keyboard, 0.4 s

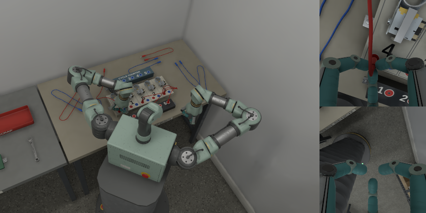R 334 1354 882, 0 100 0, 89 0 -46, 24, tips 0 -20 132, 17 10 132, -17 10 132. L -85 1490 999, -16 99 3, 18 0 98, 7, tips 0 14 131, 12 -6 130, -7 -4 128. Base. Camera 1540, 9 81 57, 99 -11 0

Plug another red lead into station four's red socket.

L> a2 r1 w3 k1 l5 x7 middle 1 0 -1
